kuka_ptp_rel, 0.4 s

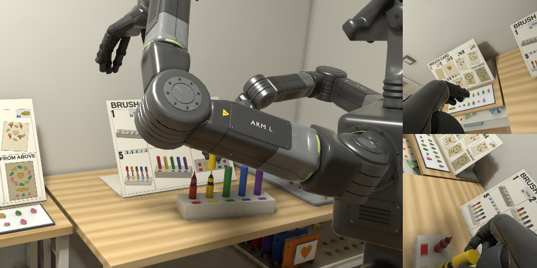R joints 108 33 -95 114 65 -70 68, 491 -40 167, 3 1 -100, 94 33 3, 8, tips 15 29 124, 16 59 125, 7 45 63, -10 42 56, -22 42 51. L joints 117 49 -61 90 -101 107 -143, 499 282 417, 0 0 -100, -100 0 0, 96, tips 15 12 123, 21 -106 124, 4 -106 125, -13 -107 122, -28 -104 102. Torso joints 234. Base. Camera -176 999 543, 55 -80 -25, -81 -58 8

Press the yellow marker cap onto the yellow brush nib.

R: PTP_REL {A1 -0.59, A2 -0.03, A3 -0.27, A4 0.08, A5 -0.79, A6 0.25, A7 0.31}
R: GRIP(0.0)
R: SET_thumb({thumb_x 1.1, thumb_y 0.9, thumb_z -0.1})
